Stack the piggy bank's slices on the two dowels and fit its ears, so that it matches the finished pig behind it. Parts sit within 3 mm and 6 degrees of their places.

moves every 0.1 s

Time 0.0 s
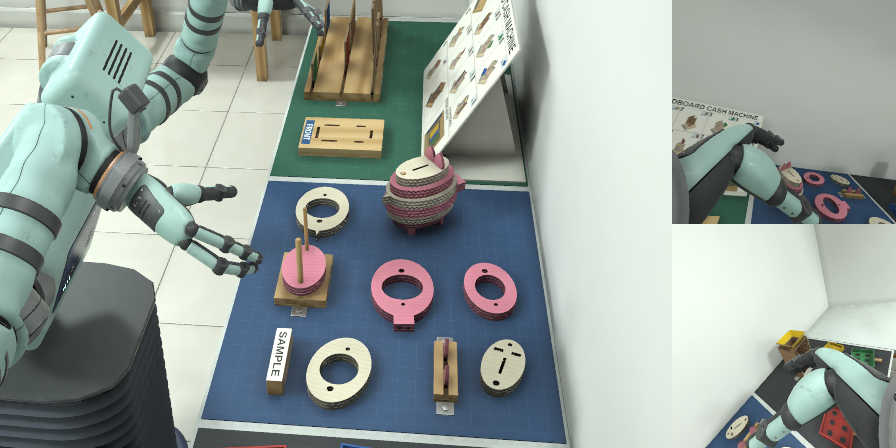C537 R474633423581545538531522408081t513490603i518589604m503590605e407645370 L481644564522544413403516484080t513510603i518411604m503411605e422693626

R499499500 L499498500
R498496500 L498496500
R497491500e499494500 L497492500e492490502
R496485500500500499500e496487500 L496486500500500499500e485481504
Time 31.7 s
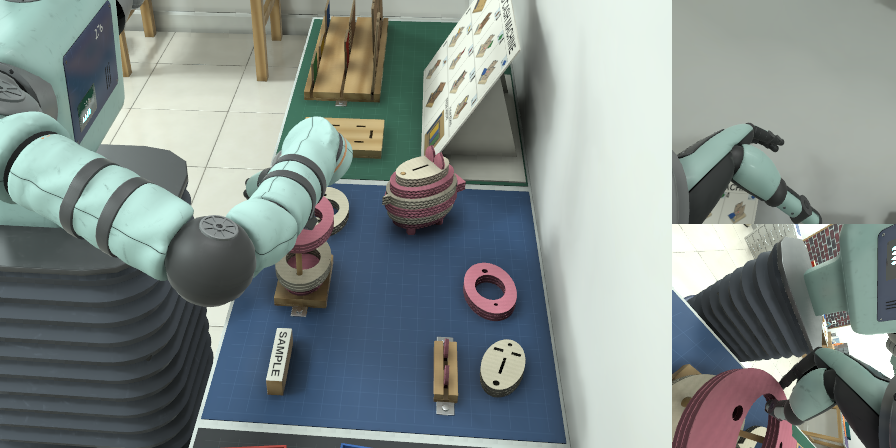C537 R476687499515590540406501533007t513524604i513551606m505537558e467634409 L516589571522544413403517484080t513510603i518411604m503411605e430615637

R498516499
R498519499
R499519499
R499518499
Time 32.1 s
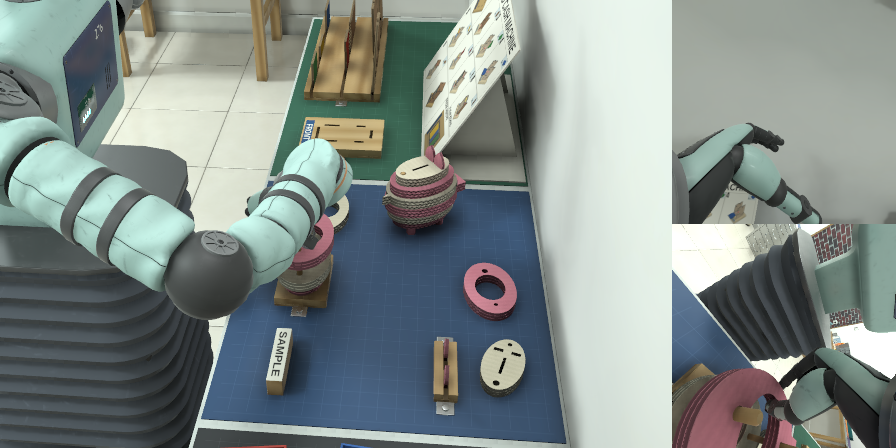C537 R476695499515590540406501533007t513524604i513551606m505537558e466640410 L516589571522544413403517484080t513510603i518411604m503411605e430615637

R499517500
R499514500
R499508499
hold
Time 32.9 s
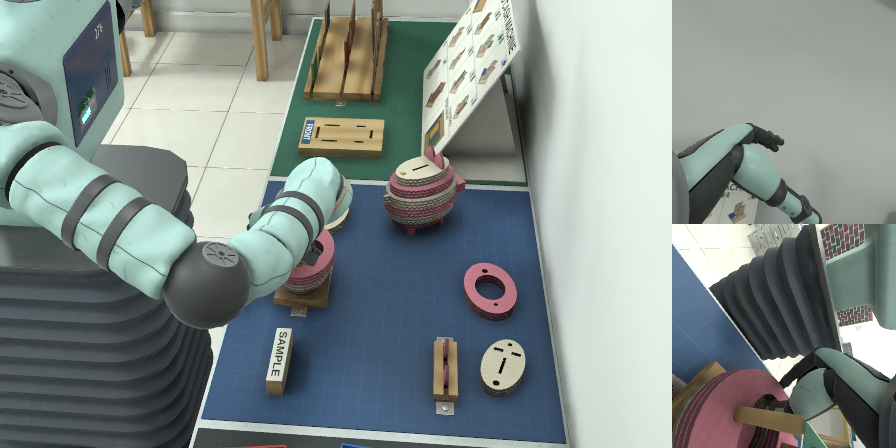C537 R476702499515591539406501533008t512524604i513551606m505537558e465644411 L516589571522544413403517484080t513510603i518411604m503411605e430615637

R499497499t500499500i500501500
R499490499501500500500t500498500i500502500
R499481500t500497500i499503500
R500471503501502500500t500495500i499507500m500500501e507481498
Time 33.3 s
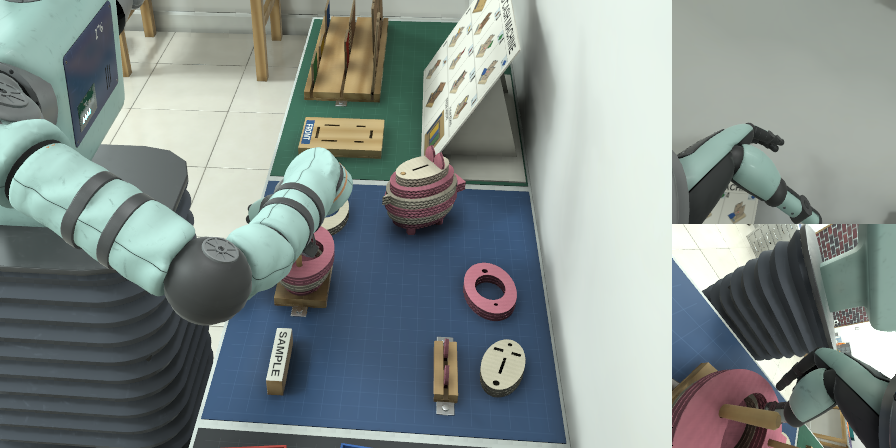C537 R476696499515591540406501534012t512521604i513554606m505537558e466642411 L516589571522544413403517484080t513510603i518411604m503411605e430615637

R501462508501504499500t501490500i500512499m500500502
R503461519501508499500t500489500i500513499
R506465528502513500500t500493500m500500502
R507474534503516500500m500500502
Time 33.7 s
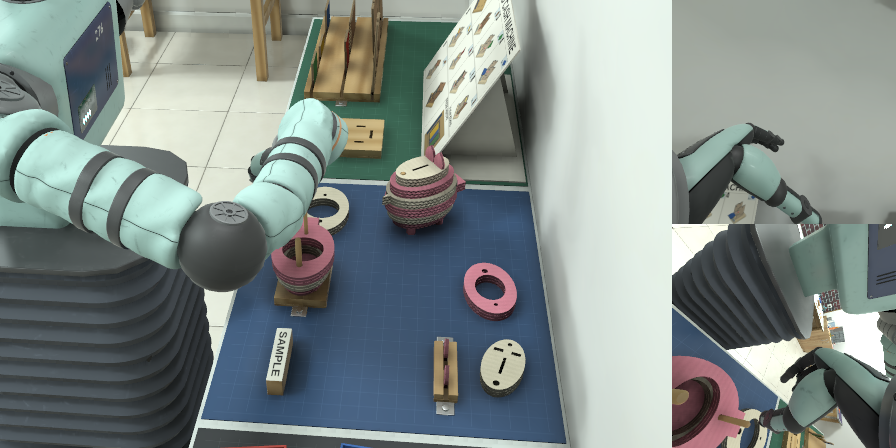C537 R479681509522590539412501548029t512511605i512567605m505537561e470632413 L516589571522544413403517484080t513510603i518411604m503411605e430615637

R507482536503517499500
R507490536503517498500
R507496536503518498500
R508502536503518498500
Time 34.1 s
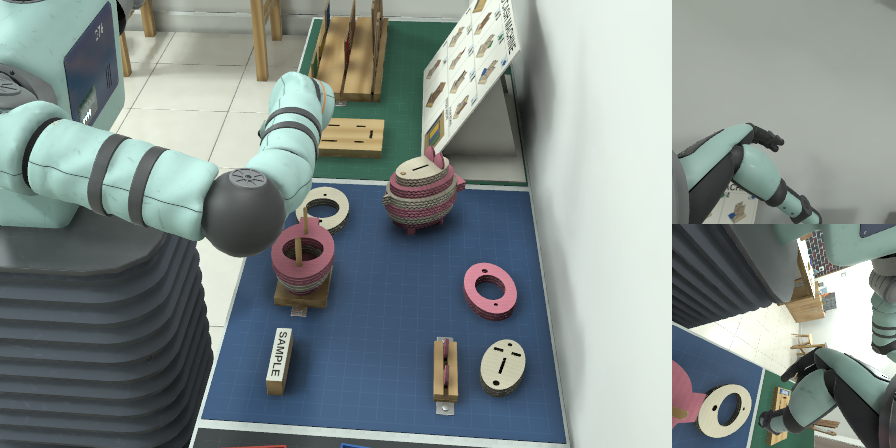C537 R483678525533588534428500569029t512511604i512568605m505537562e475629423 L516589571522544413403517484080t513510603i518411604m503411605e430615637

R508508537502517498500
R507515537502517497500
R507521536502518497500
R506529533502516497500
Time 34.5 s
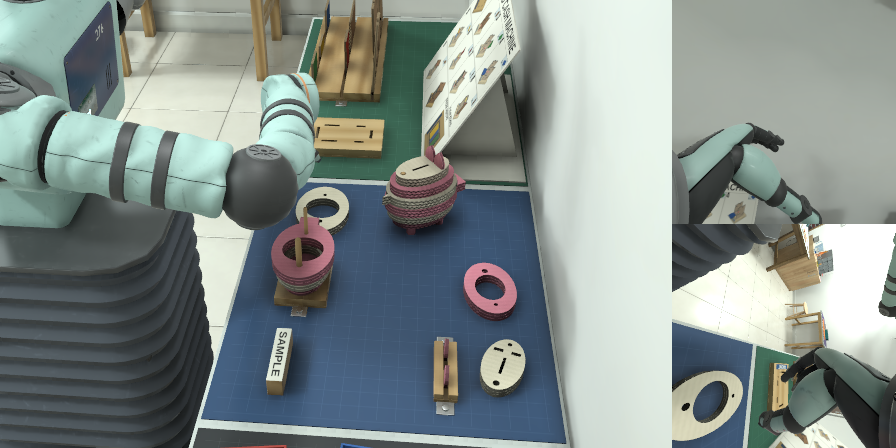C537 R487686542544586526448500586030t512511604i512568605m505537562e477632438 L516589571522544413403517484080t513510603i518411604m503411605e430615637

R506536528502513497500
R504540520502510498500
R502540512501507499500
R500532506500504499500
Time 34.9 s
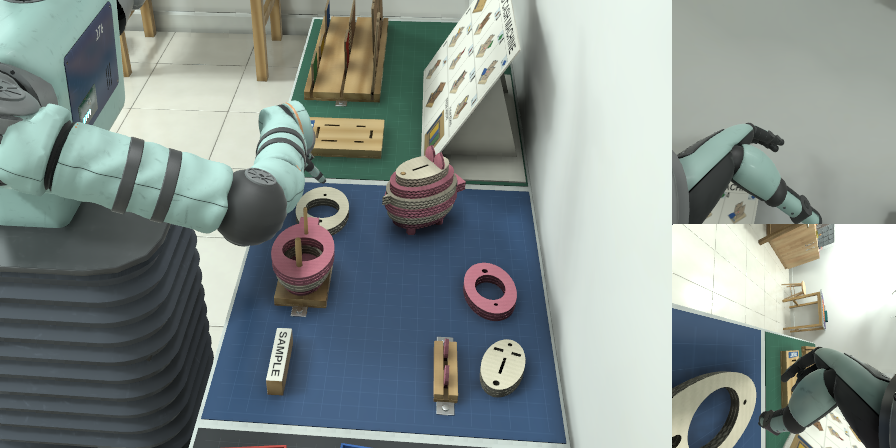C537 R489701549548585522459499591030t512511604i512568605m505537562e473646448 L516589571522544413403517484080t513510603i518411604m503411605e430615637

R499522501
R499512499
hold
hold
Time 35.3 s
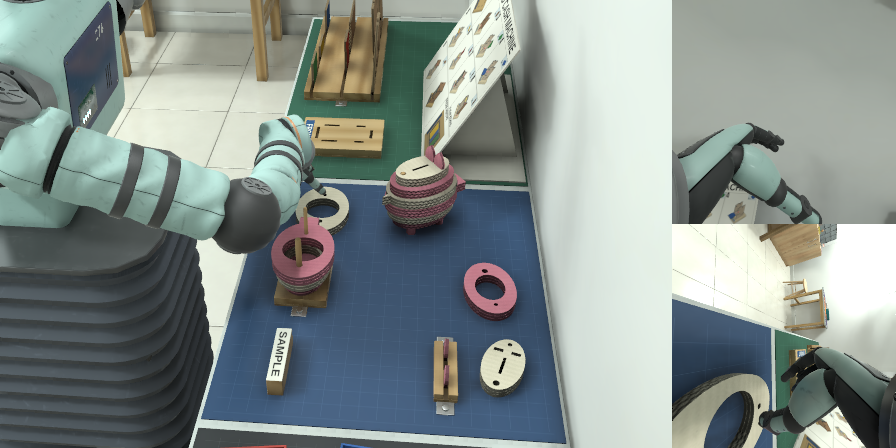C537 R489707550549585521460500592030t512511604i512568605m505537562e471651450 L516589571522544413403517484080t513510603i518411604m503411605e430615637

hold
R499506499500500499500
R499514499
R498516499
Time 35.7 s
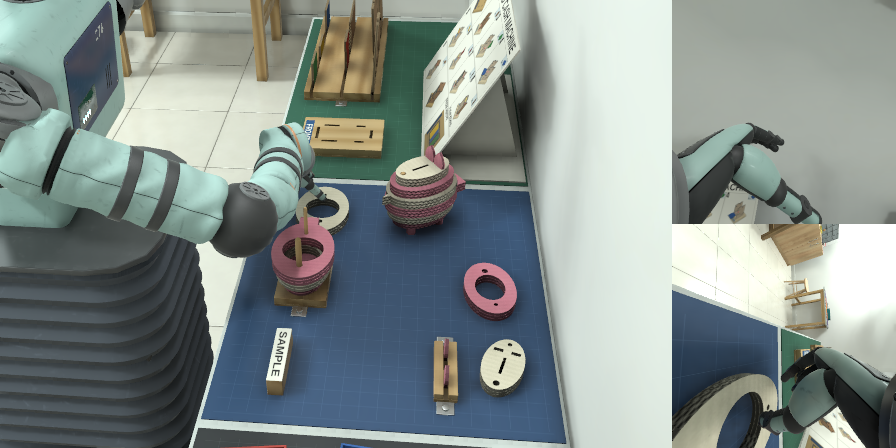C537 R489711550549585521460500592030t512511604i512568605m505537562e470652450 L516589571522544413403517484080t513510603i518411604m503411605e430615637

R499515499
R499509499
hold
hold
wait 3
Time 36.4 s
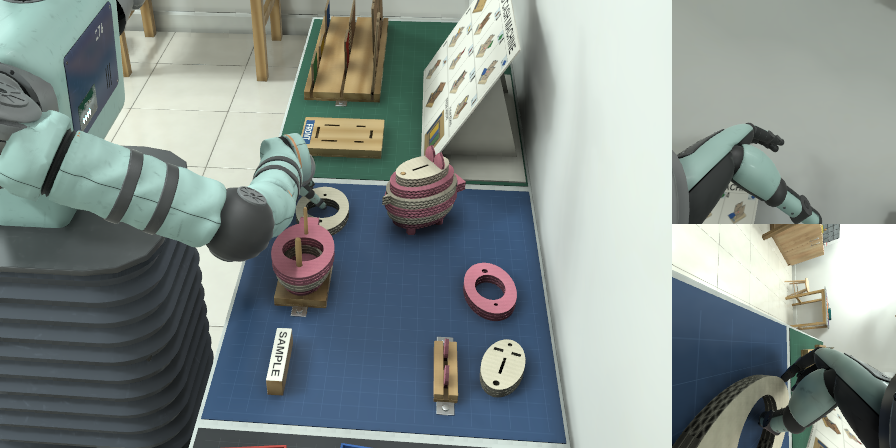C537 R489715550549584521460500592030t512511604i512568605m505537562e469655451 L516589571522544413403517484080t513510603i518411604m503411605e430615637

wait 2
R498498499t500506500i500495500
hold
R499498499t500506500i500495500
Rt500505500i500496500
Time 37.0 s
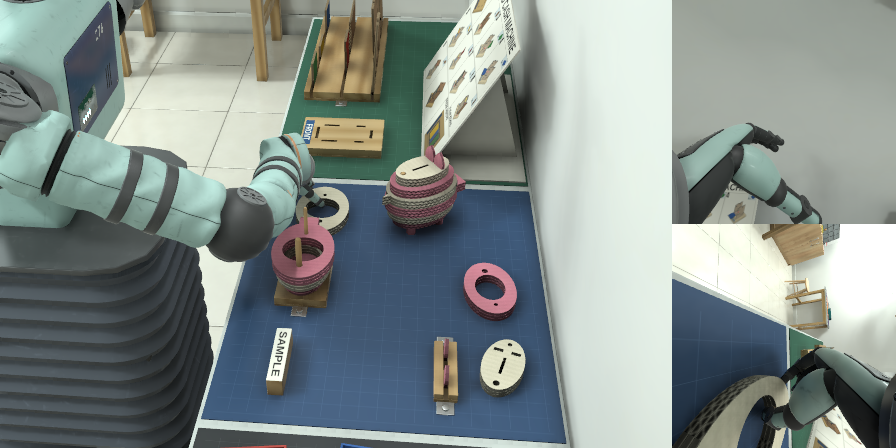C537 R489715550549584521460500592022t512516605i512563605m505537562e469655451 L516589571522544413403517484080t513510603i518411604m503411605e430615637

Rt500504500i500496500
Rt500504500i500496500
Rt500504500i500496500
Rt501502500i501498500
Rt501503499i501497499m500500498
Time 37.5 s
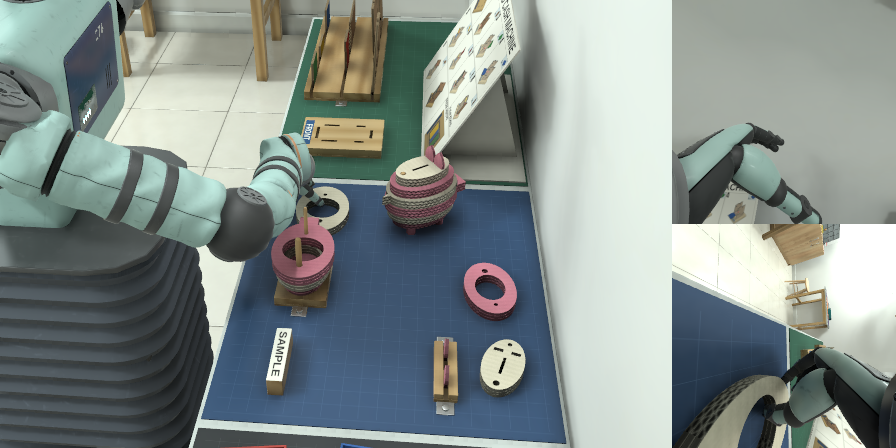C537 R489715550549584521460500592017t512519605i512560605m505537562e469655451 L516589571522544413403517484080t513510603i518411604m503411605e430615637

Rt501505499i501495499m500500497
R499493499t500505499
R499484499m500500498
R498473498t500505499m500500498
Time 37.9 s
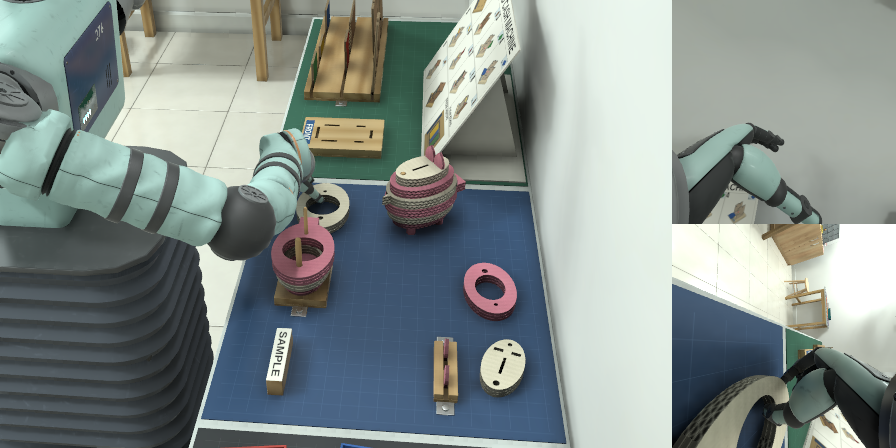C537 R489712550549584521460500592017t513519605i513560605m506537559e469653450 L516589571522544413403517484080t513510603i518411604m503411605e430615637

R498461495
R498452490
R496449485
R496450479
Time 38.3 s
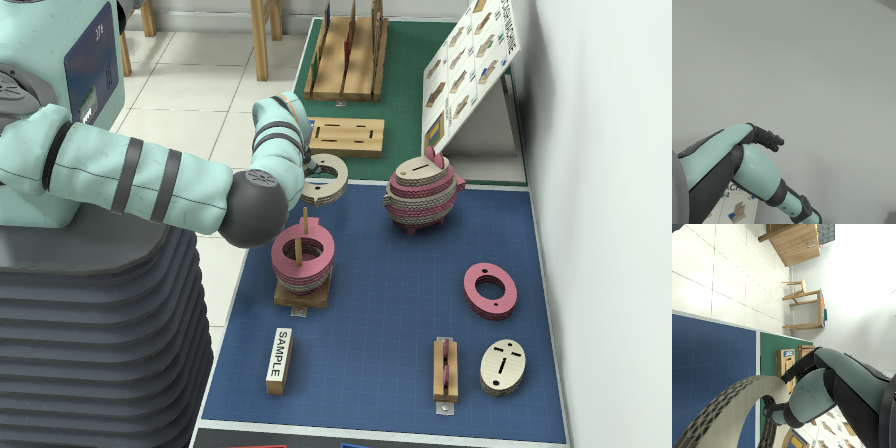C537 R488693546549584521460500592016t513520604i513560605m506537557e474643444 L516589571522544413403517484080t513510603i518411604m503411605e430615637

R495454472
R493460465500499500500
R493466458
R492477452
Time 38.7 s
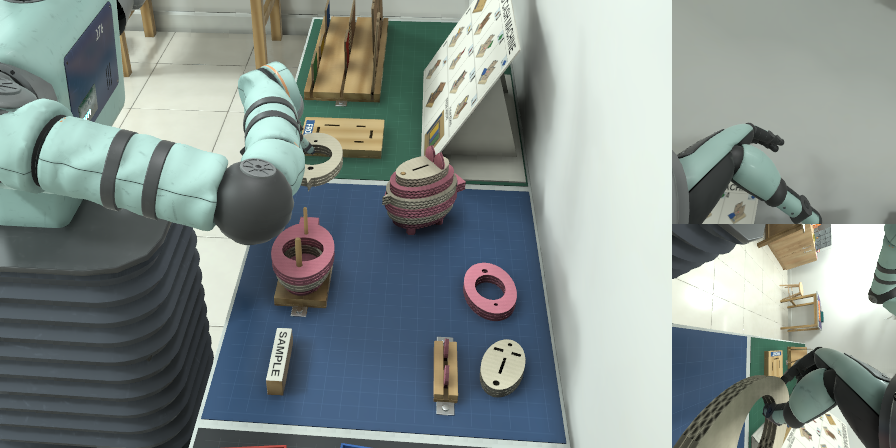C537 R486675531550584522460500592016t513520604i513560605m506537557e476630429 L516589571522544413403517484080t513510603i518411604m503411605e430615637

R492488449
R492501450
R492514455500499501500
R494522467
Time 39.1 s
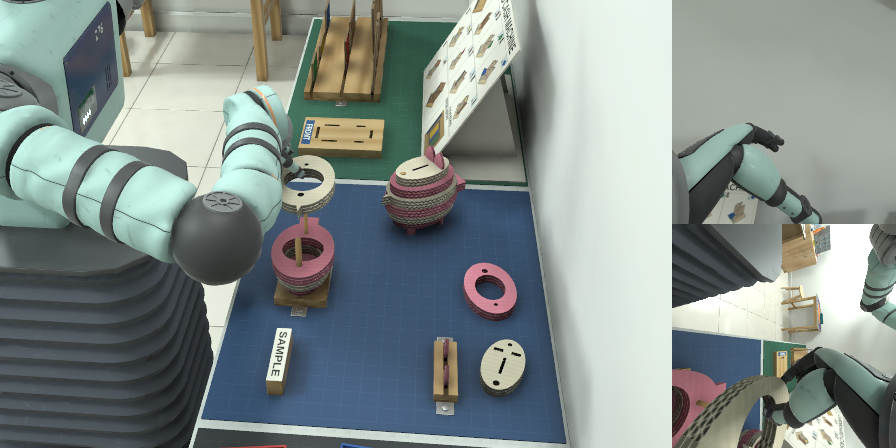C537 R483675510549584522459500591016t513520604i513560605m506537557e469628408 L516589571522544413403517484080t513510603i518411604m503411605e430615637

R497523482
R498516493
R499507498
hold
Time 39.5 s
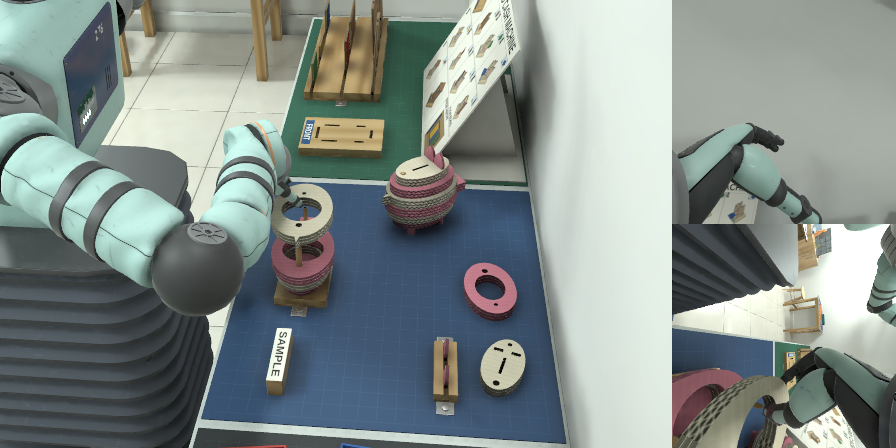C537 R482683506549584522459500591016t513520604i513560605m506537557e465632404 L516589571522544413403517484080t513510603i518411604m503411605e430615637

hold
hold
R498499498499501500500
R499501498499502500500
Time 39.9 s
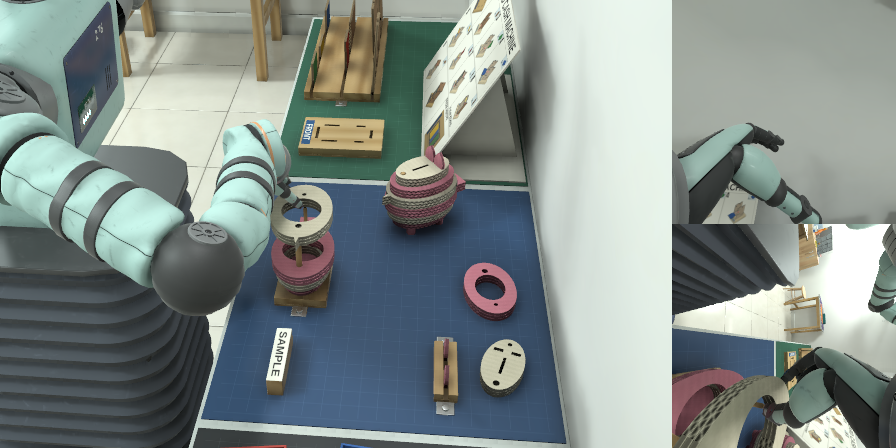C537 R482683505549585521460500592016t513520604i513560605m506537557e465632404 L516589571522544413403517484080t513510603i518411604m503411605e430615637

R499502499499502501500
R499502499499502501500
R499501499
R499501499
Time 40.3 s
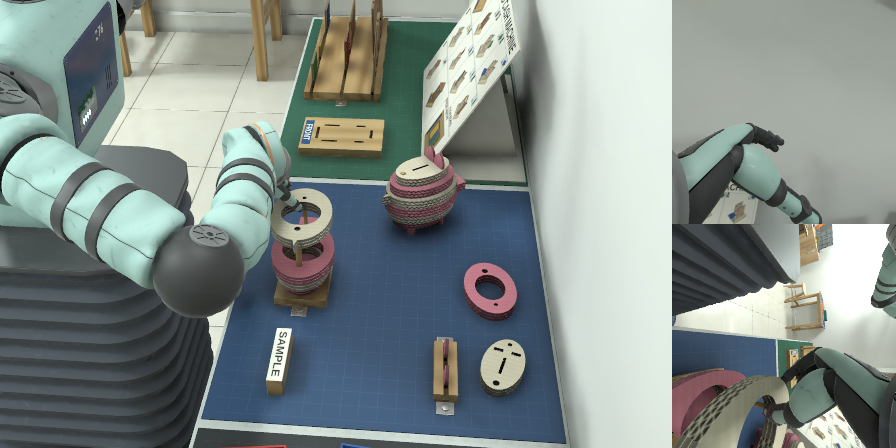C537 R483684505548585519462501592016t513520604i513560605m506537557e465633405 L516589571522544413403517484080t513510603i518411604m503411605e430615637

R499501499
R499502499
R498508499
R498513499
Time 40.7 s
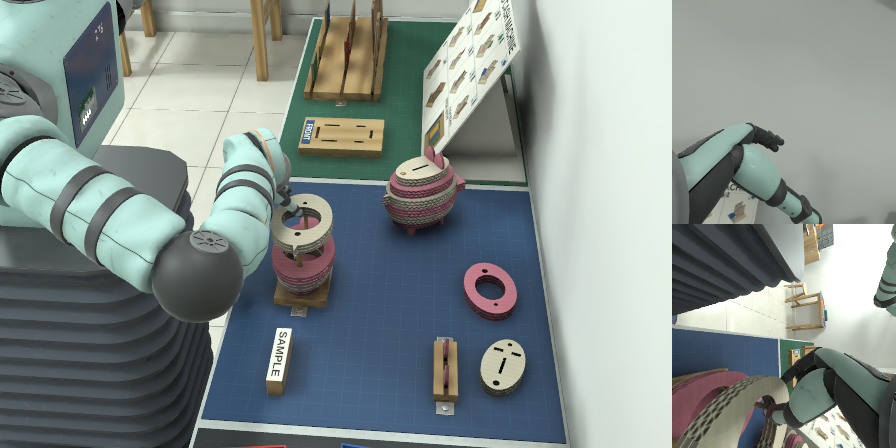C537 R483687505548585519462501592016t513520604i513560605m506537557e465635405 L516589571522544413403517484080t513510603i518411604m503411605e430615637

R499517499
R499519500
R499518500
R499515499
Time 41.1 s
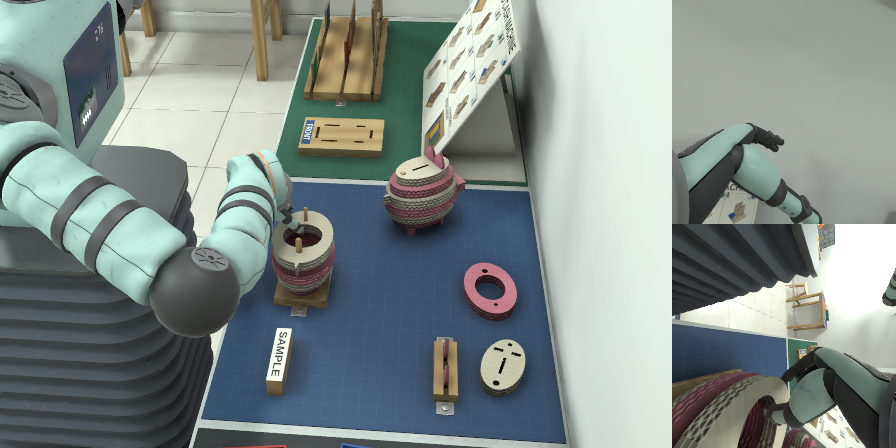C537 R483695505548585519462501592016t513520604i513560605m506537557e463641406 L516589571522544413403517484080t513510603i518411604m503411605e430615637

R498509499
hold
hold
hold
R499499499500500501500t500502500i500497500
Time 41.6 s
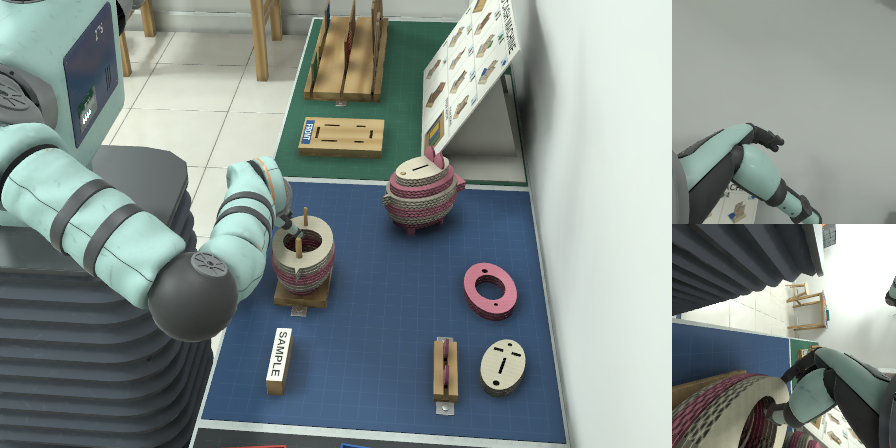C537 R482698505548585519462501592016t513520604i513560605m506537557e463643406 L516589571522544413403517484080t513510603i518411604m503411605e430615637

Rt501500500i500499500
R500498499t500499500i500501500
R500497499500500499500t500498500i500502500
R499490499t500498500i500503500
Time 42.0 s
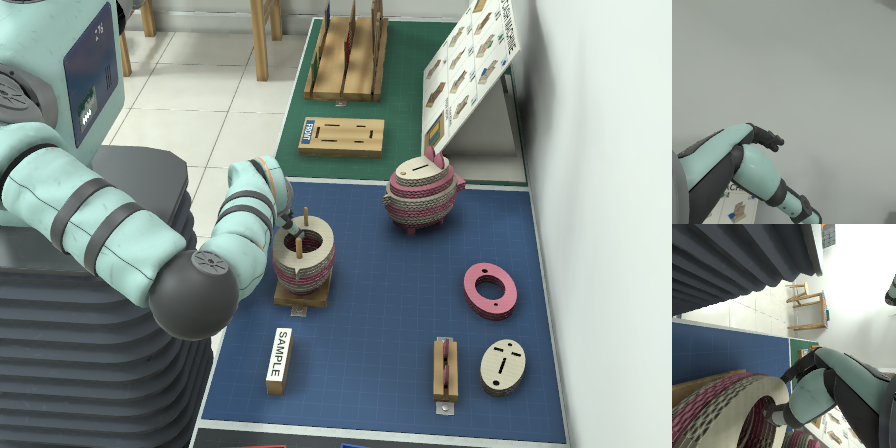C537 R483697505548586519462501592019t513518605i513562605m506537557e463642406 L516589571522544413403517484080t513510603i518411604m503411605e430615637

R500482499500501500500t500497500i500503500
R510481500501506500500t500494500i500505500m500500502
R522483500501512499500t500494500m500500503
R529488499500515499500m500500504
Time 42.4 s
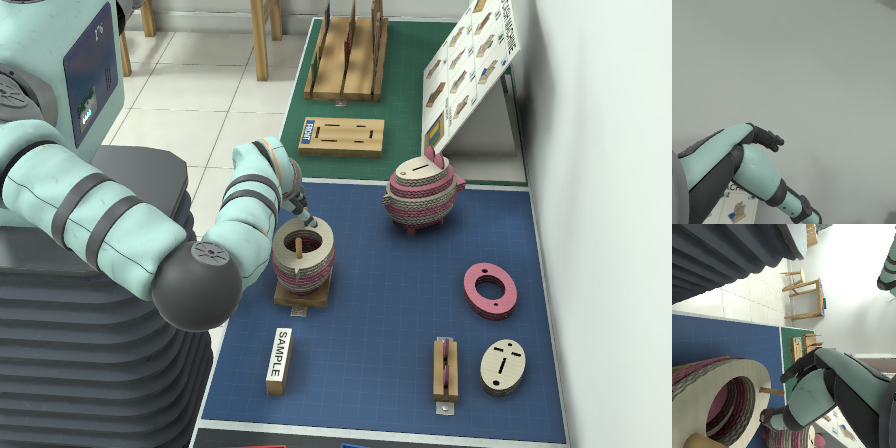C537 R488690505550585515471500596026t513513605i513566605m506537559e464639406 L516589571522544413403517484080t513510603i518411604m503411605e430615637

R531492498500517499500
R532495497500518499500i500501500
R532496496500518499500m500500501
R531497495501518498500
